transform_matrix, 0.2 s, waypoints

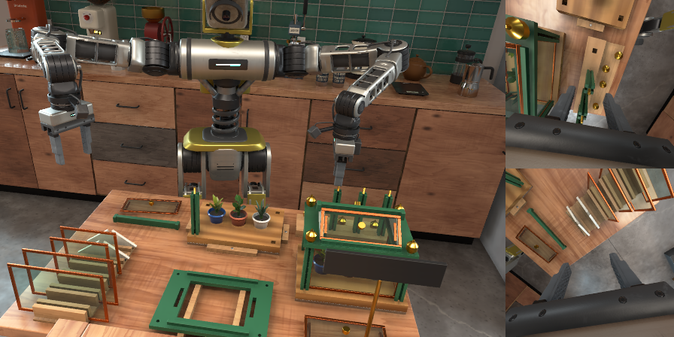R 419 -390 282, 0 0 -100, 78 -62 0, 66. L 399 291 199, 0 -1 -100, -97 24 0, 48. Base. Camera 1379 -76 735, -88 12 -46, 11 99 5
right matrix: 0.620 0.785 0.001 0.419 0.785 -0.620 -0.002 -0.390 -0.001 0.002 -1.000 0.282; gripper: 0.066
left matrix: -0.237 -0.972 0.001 0.399 -0.972 0.237 -0.006 0.291 0.005 -0.002 -1.000 0.199; gripper: 0.048
base: 0.000 0.000 0.000

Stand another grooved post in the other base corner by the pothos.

right matrix: 0.620 0.785 0.001 0.420 0.785 -0.620 -0.002 -0.390 -0.001 0.002 -1.000 0.282
left matrix: -0.236 -0.972 -0.001 0.399 -0.972 0.236 -0.001 0.298 0.001 0.000 -1.000 0.199
